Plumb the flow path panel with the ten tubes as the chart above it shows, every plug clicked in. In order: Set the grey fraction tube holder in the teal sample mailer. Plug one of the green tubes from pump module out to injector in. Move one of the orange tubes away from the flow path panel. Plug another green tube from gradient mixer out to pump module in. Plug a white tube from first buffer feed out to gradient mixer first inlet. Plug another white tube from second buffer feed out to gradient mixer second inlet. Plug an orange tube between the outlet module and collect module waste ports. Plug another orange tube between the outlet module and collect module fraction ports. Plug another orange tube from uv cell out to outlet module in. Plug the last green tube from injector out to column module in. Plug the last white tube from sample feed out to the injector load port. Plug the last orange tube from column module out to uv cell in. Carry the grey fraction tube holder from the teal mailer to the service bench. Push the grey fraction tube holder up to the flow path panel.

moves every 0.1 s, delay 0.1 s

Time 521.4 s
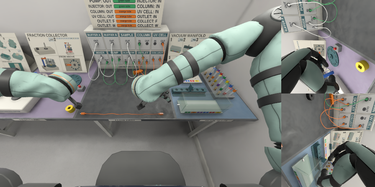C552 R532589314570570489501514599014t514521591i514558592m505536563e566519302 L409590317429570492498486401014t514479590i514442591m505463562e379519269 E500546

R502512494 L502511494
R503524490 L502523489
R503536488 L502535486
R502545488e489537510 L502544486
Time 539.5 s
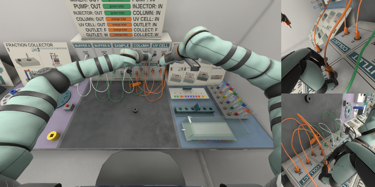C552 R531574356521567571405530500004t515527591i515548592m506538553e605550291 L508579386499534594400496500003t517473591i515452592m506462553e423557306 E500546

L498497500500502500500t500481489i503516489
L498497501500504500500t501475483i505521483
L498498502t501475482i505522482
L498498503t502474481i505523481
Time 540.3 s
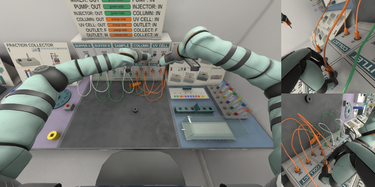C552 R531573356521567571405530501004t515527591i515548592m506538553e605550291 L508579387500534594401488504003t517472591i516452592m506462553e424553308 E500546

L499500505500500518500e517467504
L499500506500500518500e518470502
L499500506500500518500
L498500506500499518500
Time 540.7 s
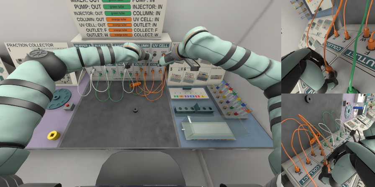C552 R531573356521567571405530501004t515527591i515548592m506538553e604550292 L508579388491533594408462505003t517472590i516452592m506462553e430540309 E500546

L498499506500499512500
hold
hold
L499500501500500500500
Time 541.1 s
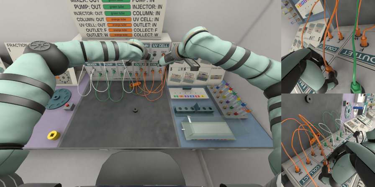C552 R531573356521567571405530500004t515527591i515548592m506538553e604550292 L508579388489532594410456504003t517472590i516452592m506462553e433537309 E500546

hold
L499499501
hold
L500499499
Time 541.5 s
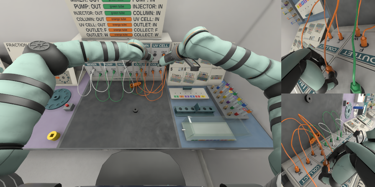C552 R531574356521567571405530500004t515527591i515548592m506538553e605550291 L508579387489532594410456504003t517472591i515452592m506462553e433537308 E500546

hold
Lt501474481i506524480
hold
L500498499
hold
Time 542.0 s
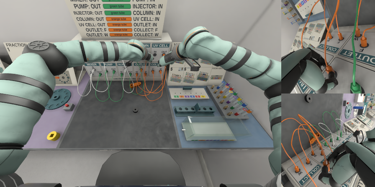C552 R531574356521567571405530500004t515527591i515548592m506538553e605550291 L508579386489532594410456504003t517472591i515452592m506462553e433537308 E500546

hold
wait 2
Rt499508496 Lt499484491i503515490
Lt500498499i500502499
Lt500501500i500499500
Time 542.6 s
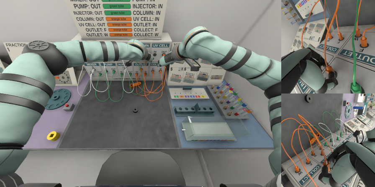C552 R531574355521567571405530500004t514527591i515548592m506538553e605550291 L508579386489532594410456504003t517473591i515452593m506462553e433537308 E500546

Lt500502500i499498500
L499499499t500502500i500498500
Lt500503500i500497500
Lt499506500i499494499m500501503
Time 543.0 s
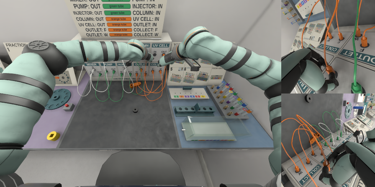C552 R531574355521567571405530500004t514527591i515548592m506538553e604550290 L508579386489532594410456504007t517475591i515449593m506462553e433537308 E500546

Lt498503499m500500505
Lt498500499m500500505
Lt499498500i500499500m500500505
Lm500500504
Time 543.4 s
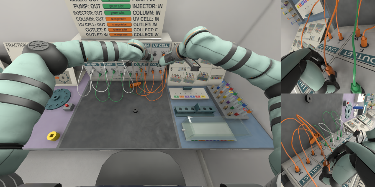C552 R531574355521567571405530500004t514527591i515548592m506538553e604550290 L508579386489532594410456504011t515477590i514444592m506463559e433537308 E500546

Lm500501503
L499498500m500500502
L498498503500500498500
L497499503500500496500
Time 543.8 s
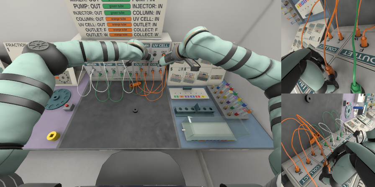C552 R531574355521567571405530500004t514527591i515548592m506538553e604550290 L508579387489532594410457504011t515477591i514444592m506463562e433537308 E500546

L497499499500499494500
L498499494500499491500
L499499491501499488500
L499499490501499486500i500501500
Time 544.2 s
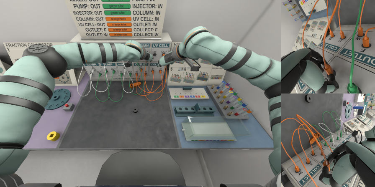C552 R531574355521567571405530500004t514527591i515548592m506538553e604550290 L507579386492533594405469503011t515477591i514444592m506463562e428542308 E500546

L498500491501499485500
L498500491501499486500
L499498492500499488500
L499499494500499491500
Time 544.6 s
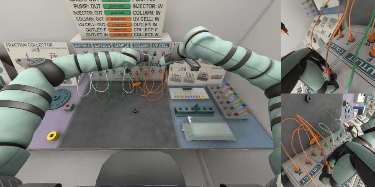C552 R531574355521567571405530500004t514527591i515548592m506538553e605550290 L507579383497534594401487501010t515477591i514445592m506463562e422552306 E500546

L499499495501499494500
L500499496501500496500
Rt502508497
hold
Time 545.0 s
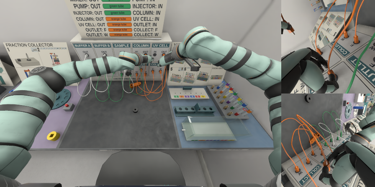C552 R531574355521567571405530500004t514527591i515548592m506538553e605550290 L507580381499534594400496500010t515477591i514445592m506463562e420556306 E500546

hold
hold
hold
L500498500t500498500i500502500
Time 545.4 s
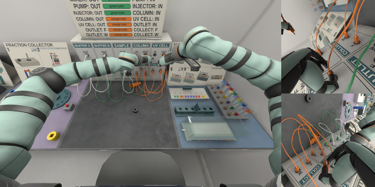C552 R531574355521567571405530500004t515527591i515548592m506538553e605550290 L507580381499534594400496501010t515477591i514445592m506463562e420556306 E500546

L501498501t500496500i501505500
L501499501t500496500i501505500
Lt500497500
Lt500498500i500502500
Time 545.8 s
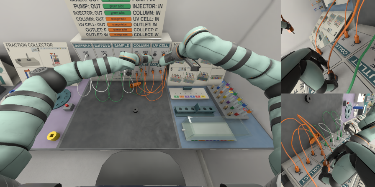C552 R531574355521567571405530500004t515527591i515548592m506538553e605550290 L508580382499534594400496501004t515473591i515450592m506463562e421556306 E500546

L499498499t500498500
L499498501t500502500
L499498502t500498498i501505498m500500499
L499498502t500493496i501508495m500500497
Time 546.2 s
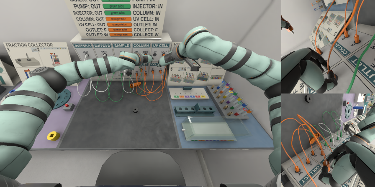C552 R531573356521567571405530500004t515527591i515548592m506538553e605550291 L508579383499534594400496501000t516471589i516453591m506463561e421556306 E500546

L498498502t500492496i501508495
L498497502t499499501i500497501m500500501
Lt499499502
L498499503i499497502
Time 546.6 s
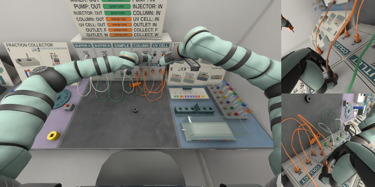C552 R531573356521567571405530500004t515527591i515548592m506538553e605550291 L507579383499534594400496501000t516470589i516452591m506463561e421555307 E500546

L499500505t498501502
L499500506
L498500507t498502503
hold
